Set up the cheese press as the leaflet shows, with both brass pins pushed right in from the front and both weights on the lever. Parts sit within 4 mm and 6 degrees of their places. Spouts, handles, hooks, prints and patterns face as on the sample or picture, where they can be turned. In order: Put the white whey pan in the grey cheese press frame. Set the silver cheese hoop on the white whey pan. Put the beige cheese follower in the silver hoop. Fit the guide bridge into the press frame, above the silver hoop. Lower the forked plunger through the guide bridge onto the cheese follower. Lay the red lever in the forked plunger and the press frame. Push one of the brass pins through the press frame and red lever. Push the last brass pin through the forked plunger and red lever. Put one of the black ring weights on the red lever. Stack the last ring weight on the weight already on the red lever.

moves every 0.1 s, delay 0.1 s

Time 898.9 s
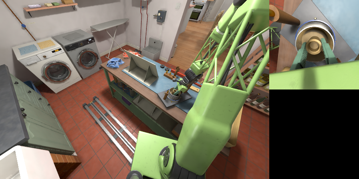C551 R593674379476597504515499599041e597501350

hold
hold
R500500500500500500512
hold
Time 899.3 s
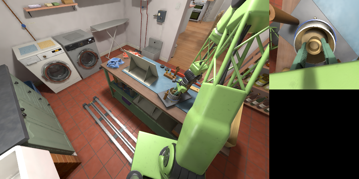C551 R593675379476597504515499599041e597501350

hold
hold
hold
hold
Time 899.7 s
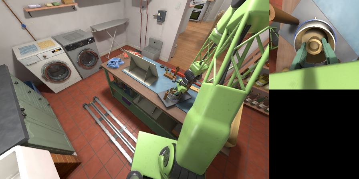C551 R593675379476597504515499599053e597501350

R500498500
R500489500
R500479500
R501471501500501499500
